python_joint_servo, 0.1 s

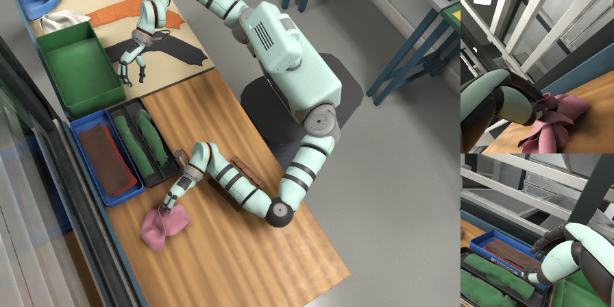R joints 120 88 -70 112 103 -57 80, 612 -158 1017, 17 51 -84, 97 6 23, 25, tips 13 21 105, 18 58 105, 4 58 105. L joints 90 55 -65 110 49 -130 146, 689 200 856, 62 27 -73, -59 -45 -67, 0, tips 14 -37 101, 18 -48 104, 3 -45 103. Torso joints 72. Base. Camera 741 506 1938, -27 -31 -91, -87 49 8
right.servo_j([2.090, 1.535, -1.227, 1.955, 1.804, -0.994, 1.396])
right.gripper.move(0.025)
right.move_thumb(0.013, 0.021, 0.105)
right.move_index(0.018, 0.058, 0.105)
right.move_middle(0.004, 0.058, 0.105)
left.servo_j([1.563, 0.959, -1.131, 1.927, 0.861, -2.272, 2.551])
left.gripper.move(0.000)
left.move_thumb(0.014, -0.037, 0.101)
left.move_index(0.018, -0.048, 0.104)
left.move_middle(0.003, -0.045, 0.103)
torso.move(0.072)
base.move(0.000, 0.000, 0.000)

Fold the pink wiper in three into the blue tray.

left.move_thumb(0.015, -0.051, 0.096)
left.move_index(0.017, -0.036, 0.100)
left.move_middle(0.004, -0.040, 0.102)
